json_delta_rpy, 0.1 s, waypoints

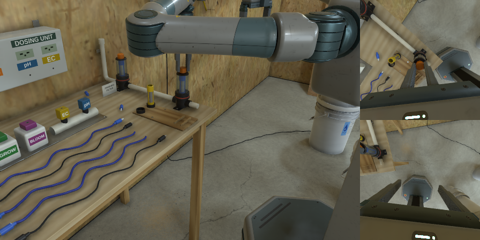R 442 13 1037, 0 0 -100, 0 -100 0, 128. L 537 295 943, 0 0 -100, -41 -91 0, 27. Base. Camera -275 974 1294, 68 -56 -48, -63 -78 1

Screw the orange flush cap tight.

{"right": {"position": {"x": 0.3, "y": 0.0, "z": 0.1}, "rotation": {"roll": 0.1, "pitch": -0.1, "yaw": 0.0}}, "left": {"position": {"x": 1.6, "y": -0.2, "z": 0.4}, "rotation": {"roll": -0.1, "pitch": 0.0, "yaw": -18.4}, "grip": 0.15}, "base": {"forward": 0.2, "left": 0.0, "turn_left": 0.0}}
